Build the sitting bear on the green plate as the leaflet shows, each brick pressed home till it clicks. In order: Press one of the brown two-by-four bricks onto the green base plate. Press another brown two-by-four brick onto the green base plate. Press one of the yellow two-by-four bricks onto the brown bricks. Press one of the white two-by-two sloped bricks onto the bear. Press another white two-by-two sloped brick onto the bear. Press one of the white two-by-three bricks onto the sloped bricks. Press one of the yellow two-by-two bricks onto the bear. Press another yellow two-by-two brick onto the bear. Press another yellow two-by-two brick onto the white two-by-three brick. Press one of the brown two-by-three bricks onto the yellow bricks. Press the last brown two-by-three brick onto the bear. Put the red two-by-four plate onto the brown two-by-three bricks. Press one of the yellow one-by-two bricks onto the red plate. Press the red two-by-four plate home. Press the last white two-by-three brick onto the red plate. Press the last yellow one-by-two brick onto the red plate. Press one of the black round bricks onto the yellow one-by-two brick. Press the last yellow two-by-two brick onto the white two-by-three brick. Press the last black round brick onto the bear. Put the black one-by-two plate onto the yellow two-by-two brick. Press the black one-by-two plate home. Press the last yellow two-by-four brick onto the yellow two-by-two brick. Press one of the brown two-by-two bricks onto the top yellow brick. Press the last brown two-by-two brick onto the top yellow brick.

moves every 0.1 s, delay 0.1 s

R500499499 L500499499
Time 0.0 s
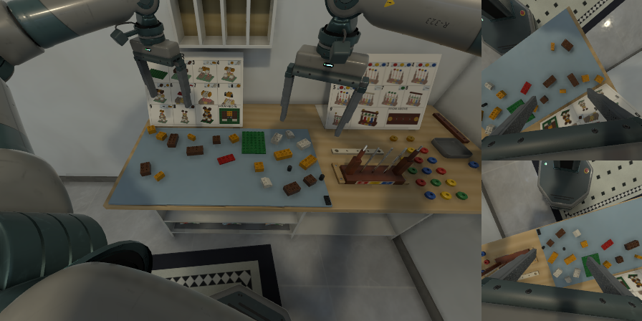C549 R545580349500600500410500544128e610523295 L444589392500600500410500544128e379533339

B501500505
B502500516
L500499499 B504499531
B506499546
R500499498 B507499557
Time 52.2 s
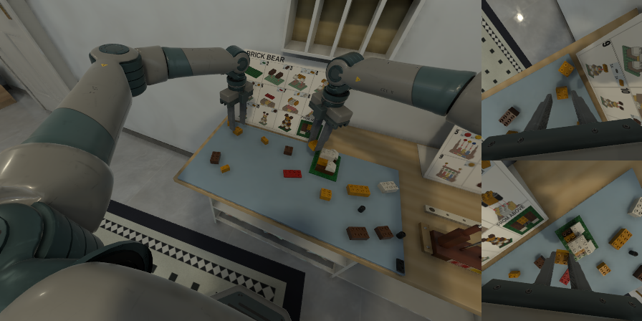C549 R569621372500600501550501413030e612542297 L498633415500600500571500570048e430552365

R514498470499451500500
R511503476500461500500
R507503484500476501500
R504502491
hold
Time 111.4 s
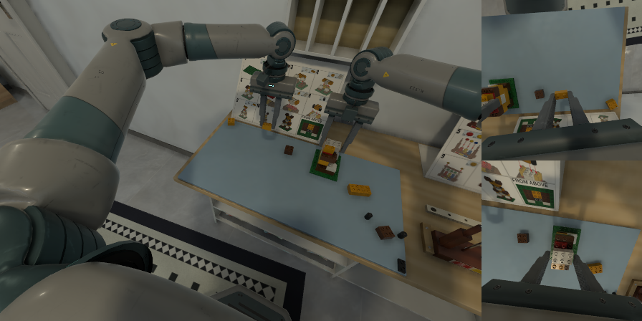C549 R578618367497600494590500456060e617544294 L525611388500600501407500536030e442540365

hold
hold
R500497499
R500486499
R501472497
R504461487
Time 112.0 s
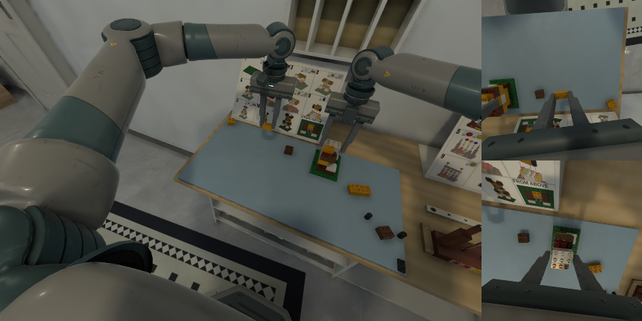C549 R578616367497600494590501456060e618542293 L525611388500600501407500536030e442540365

R509458474 L502499498
R516468456503500499500 L513498496500501500500
R523483441505500497500e549483453 L528497493
R527502431505500497500 L549496489500502500500e551497500
R527518428503500499478 L567495486501503500500e568497497
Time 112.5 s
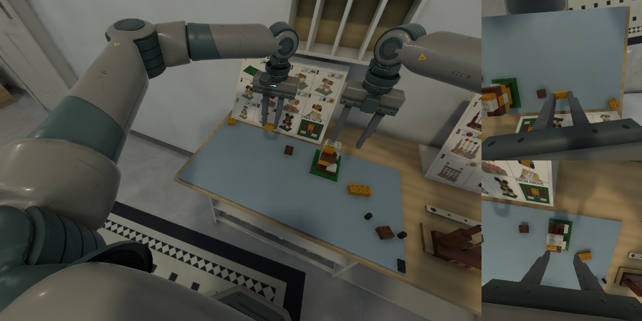C549 R584604353499600499590500456060e633534279 L530611387500600500407500537030e450540366

R526532429 L579494484501503500500e580498492
R524543431 L584494483501503500500e585500486
R522550434 L586494482501503500500e588501479
R520552439499499500500 L584495482501504499500e586502474
R515549451 L572499484
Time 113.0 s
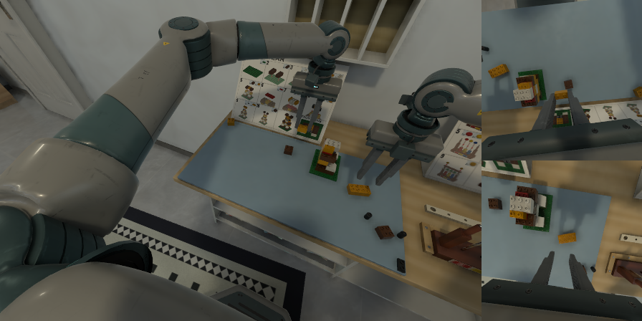C549 R593618326500600501590501456038e649542258 L562608381499600500409499541030e483539360

R510542466 L557502488501503499500
R505529482 L535503493
R501515492 L517502497
hold
hold
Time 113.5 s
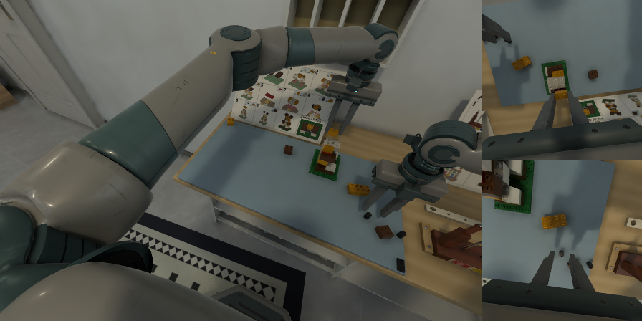C549 R597632315499600500590501457038e652548252 L580609377500600501410499543030e498541353

R499500499
hold
hold
hold
hold
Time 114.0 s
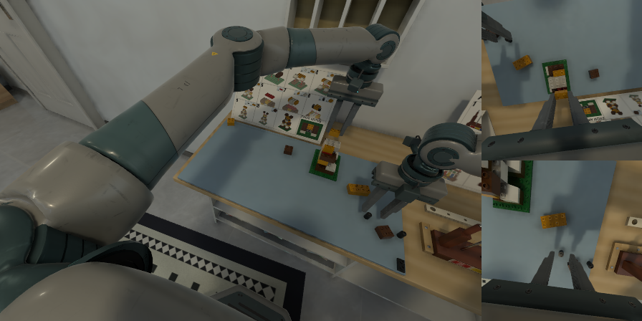C549 R597632315499600500590501457038e652549252 L581609377500600501410500543030e498541353

hold
hold
L497499500
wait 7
R498510499 L498506498
R497519500 L498513497500499500500
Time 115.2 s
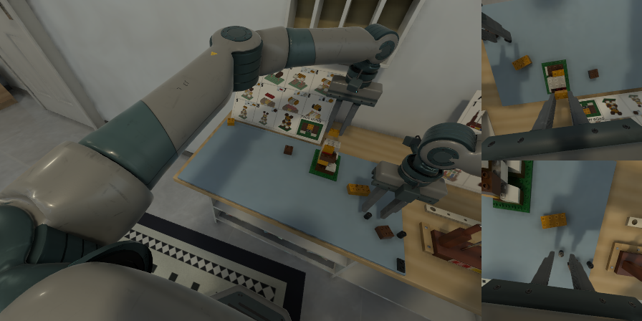C549 R597633315500600500590501457038e652549252 L580610377500600501410500543030e498541354

R497521499 L498516496
R497515500 L498515497
R498508500 L498510498
R499503500500500500462 L498507498
R499501499 L498505499
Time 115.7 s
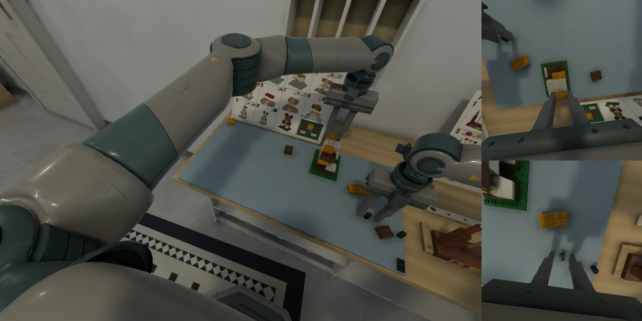C549 R596639315499600500590500457029e652553253 L580615376500600501410500543030e497544354

R499502499 L498506499
L498507499
L498508499
hold
hold
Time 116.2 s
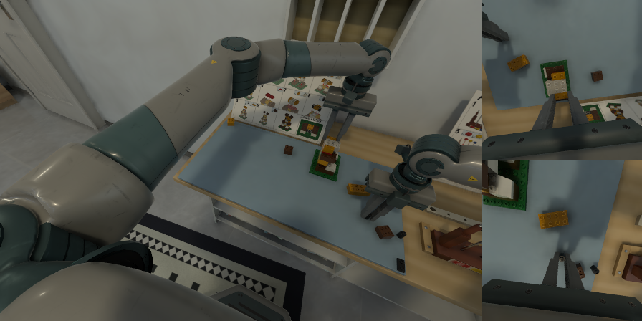C549 R596640315500600500590501457014e652553254 L580617376500600501410500543030e497546355

hold
L499503499
L499500499
hold
L499500499500500499518
hold
R499500500
hold
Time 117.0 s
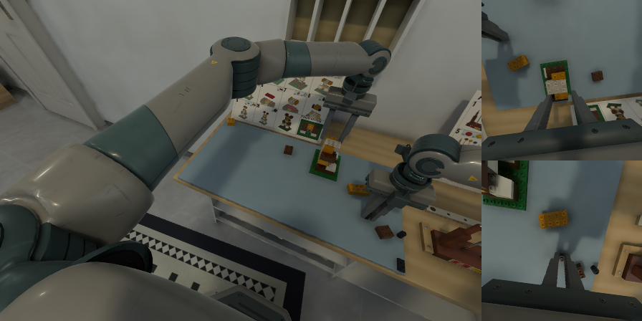C549 R596640315499600500590500457014e652553254 L580617376500600501410500543048e497546355

hold
hold
R499499500 L498496500
R498494503 L498486500
R497488507 L495474502e500484499
R494480517 L482468508500498500500
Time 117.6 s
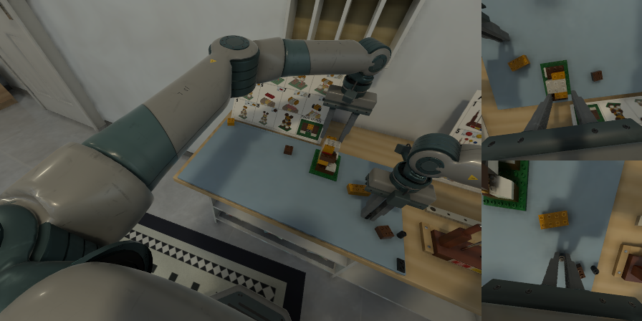C549 R596638316499600500590501457014e652552254 L580614376501600501410500543048e496544355

R491475526 L466469517500495500500
R489472534e484483528 L449480528500493500500
R488472538 L438493536499491500500
R488472540 L431504540499491500500
R488472540 L429512540499490500500e445508517
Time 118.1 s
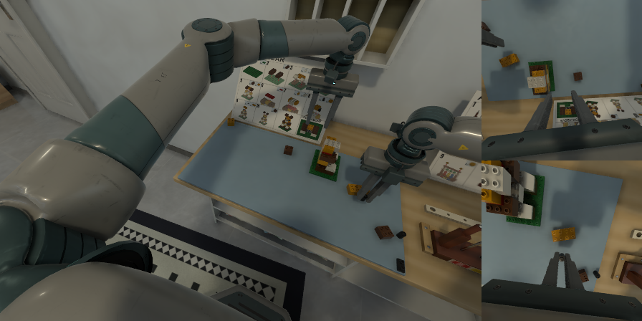C549 R593629329499600499590500457014e646546264 L561608387501600501406500534048e479540361

R488473539 L429516540500490500500e445510514
R488472539 L429518540500490501500e448509510
R488472539 L428518541500490500500
R488473539 L428519541500490500500
R489473539 L428519541500490500500
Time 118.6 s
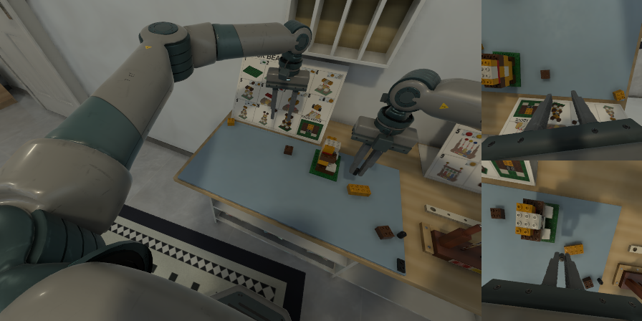C549 R589618345499600499590500457014e637541276 L533615404501600500402501520048e456543366

R488473540 L429519540500490501500
R488477541 L430518540500490501500e463511499
R488482542 L430519540501491501500e467512499
R488488543 L431521539501491500500e471513499
R488493543 L436524536501491500500e477515499
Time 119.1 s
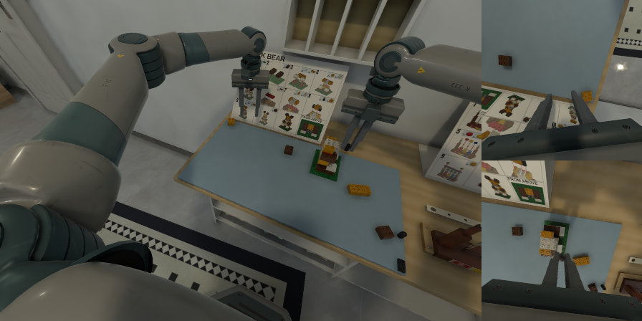C549 R584609362499600499590500457014e625538287 L504623421500600500400500507048e439548366

R489499537 L449527529500493500500
R492502529 L465527519500495501500
R496503517 L481519510
hold
L497502500
